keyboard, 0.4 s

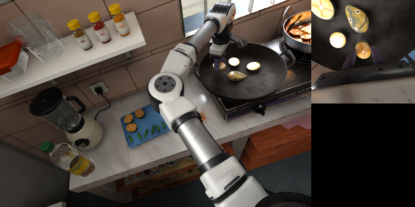R 148 564 588, 0 100 -1, -57 -1 -82, 45. Base. Camera 1382, -19 78 59, 97 24 0

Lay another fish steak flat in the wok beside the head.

> f10 x2
